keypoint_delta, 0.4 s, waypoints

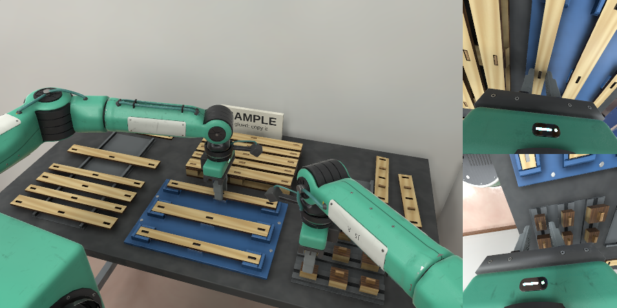R 154 669 525, -1 100 -1, 29 1 96, 39. L -37 700 768, 0 100 0, -30 0 -95, 24. Base. Camera 731, -1 60 80, 100 1 0

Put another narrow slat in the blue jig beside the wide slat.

R499499500 L500506500507501522493501477 B500501500
